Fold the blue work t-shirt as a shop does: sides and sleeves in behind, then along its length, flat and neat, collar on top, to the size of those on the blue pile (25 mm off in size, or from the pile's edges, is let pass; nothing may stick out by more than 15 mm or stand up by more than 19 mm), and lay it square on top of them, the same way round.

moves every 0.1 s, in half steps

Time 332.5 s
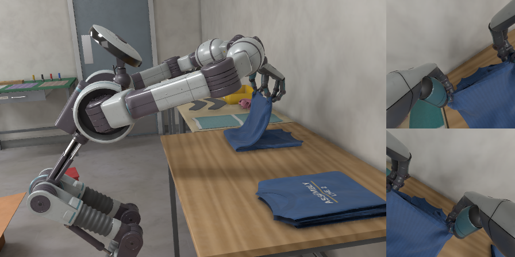C517 R586599670489599498598511514000t520553651i530568656m506570652e522554560 L579599722489599498402489486000t521443651i530429654m507432654e470572788

R539540505500502504500 L538540503
R541544504e513522518 L541544504500500504500
R541546504500500504500e510518517 L541546504500500504500
R538544503 L541544504499500503500
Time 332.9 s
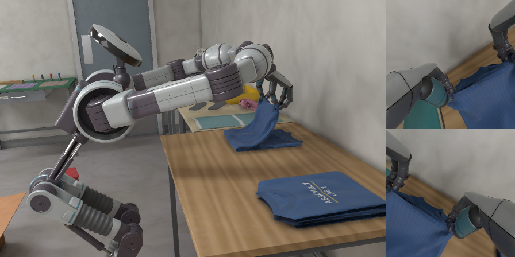C517 R595609671485599498598515514000t520553651i530569656m506570652e525558564 L587608723485599498402485486000t521443651i530429654m507432654e475575784

R538546503500500504500 L539548505499500503500
R538546503500500504500 L537546505500500504500
R537548503500500504500 L537548503500502504500
R535548504500502504500 L536550502500502504500
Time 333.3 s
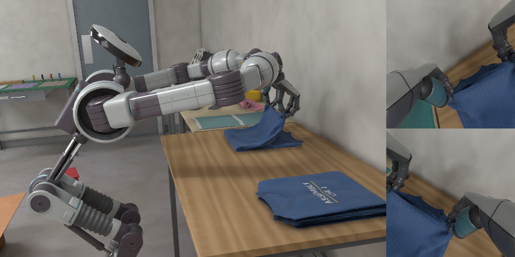C517 R602619672481598497597519514000t520553651i530569656m506570652e527565569 L596618724481598497403481487000t521443651i530429654m507432654e481580779

R534550502e511522524 L535550504500500504500
R534550502499500503500e507520521 L534550502500500504500
R533550501500500504500e508522523 L534550502500500504500
R531550501500500504500 L533550501
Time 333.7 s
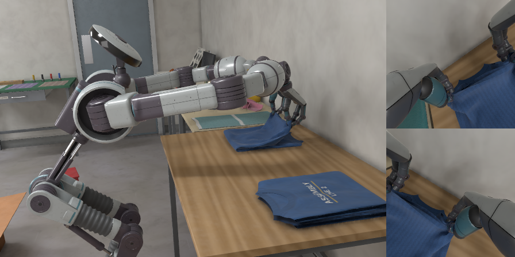C517 R610630672478597497597523513000t520553651i530569656m506570652e529570574 L603629724477597497403477487000t521442651i530429654m507432654e486584773

R529550502499500503500 L529550502499500503500
R526546504499500503500 L525546502500500504500
R522538501499500503500 L521538504
R518532501 L516532502
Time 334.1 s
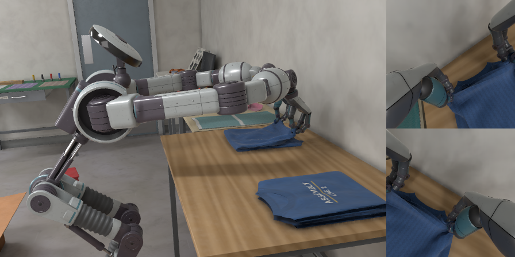C517 R615639673475597496596525513000t520553651i530568656m506570652e531576580 L608639725475597497404475487000t521443651i530429654m507432654e490588768

R512524501500500500500 L512524501500500500500
R506518499 L509516500
L504508500500500500500
R502502499
